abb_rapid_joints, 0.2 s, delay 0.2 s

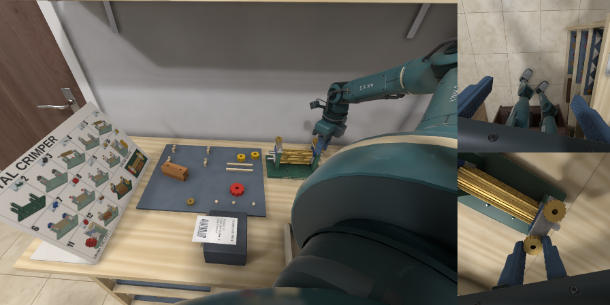R joints -9 103 -32 72 -60 57 -26, 288 -674 127, -1 1 -100, -7 -100 -1, 24. L joints 101 77 -87 122 -81 100 -105, 359 330 298, 0 0 -100, 49 -87 0, 110. Torso joints 508. Base. Head -42 41. Camera 91 -55 594, 56 -51 -65, -67 -74 0
T_ROB_R: MoveAbsJ [-9.4,103.2,-32.2,71.8,-59.8,57.4,-26.3], vmax, fine, tool0;
T_ROB_R: g_MoveTo 24.0;
T_ROB_L: MoveAbsJ [100.6,76.7,-86.9,121.5,-81.0,99.9,-105.1], vmax, fine, tool0;
T_ROB_L: g_MoveTo 110.0;
Set_torso [508.1];
Set_base [0.0,0.0,0.0];
Set_head [-42.0,41.0];

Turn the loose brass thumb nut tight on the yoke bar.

T_ROB_R: MoveAbsJ [-20.1,106.7,-28.1,70.2,-51.5,53.9,25.5], vmax, fine, tool0;
T_ROB_R: g_MoveTo 0.4;
T_ROB_L: MoveAbsJ [100.7,76.3,-86.8,121.5,-80.8,100.2,-104.8], vmax, fine, tool0;
Set_torso [507.1];
Set_base [0.1,0.0,0.0];
